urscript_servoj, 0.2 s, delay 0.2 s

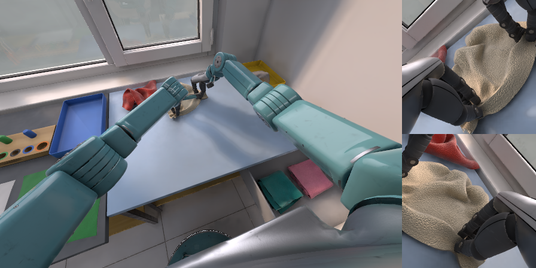R joints 77 14 -33 35 57 -57 -31, 748 -209 728, 0 7 -100, 86 52 4, 3, tips 16 33 125, 21 51 126, 4 52 126. L joints 79 -16 -66 39 17 -68 67, 679 -80 729, 4 -5 -100, -99 -13 -3, 1, tips 15 -34 125, 21 -51 126, 5 -50 126. Torso joints 163. Base. Head -20 54. Camera 202 -25 1204, 55 -20 -81, -34 -94 0
servoj([1.3466, 0.2524, -0.5844, 0.6111, 1.0012, -0.9913, -0.5346]) # right
rq_move(247) # right
set_thumb([0.016, 0.033, 0.125]) # right
set_index([0.021, 0.051, 0.126]) # right
set_middle([0.004, 0.052, 0.126]) # right
servoj([1.3874, -0.2864, -1.1573, 0.6821, 0.2972, -1.1781, 1.1629]) # left
rq_move(252) # left
set_thumb([0.015, -0.034, 0.125]) # left
set_index([0.021, -0.051, 0.126]) # left
set_middle([0.005, -0.050, 0.126]) # left
set_torso([0.163])
set_base([0.000, 0.000, 0.0000])
set_head([-0.3507, 0.9508])

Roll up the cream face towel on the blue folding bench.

servoj([1.2872, 0.3621, -0.5894, 0.9509, 0.9432, -1.1228, -0.2789]) # right
rq_move(255) # right
set_thumb([0.016, 0.047, 0.121]) # right
set_index([0.020, 0.042, 0.123]) # right
set_middle([0.004, 0.048, 0.124]) # right
servoj([1.4819, -0.1603, -1.3005, 0.9343, 0.4704, -1.2931, 1.2532]) # left
rq_move(255) # left
set_thumb([0.016, -0.050, 0.121]) # left
set_index([0.020, -0.043, 0.123]) # left
set_middle([0.004, -0.046, 0.124]) # left
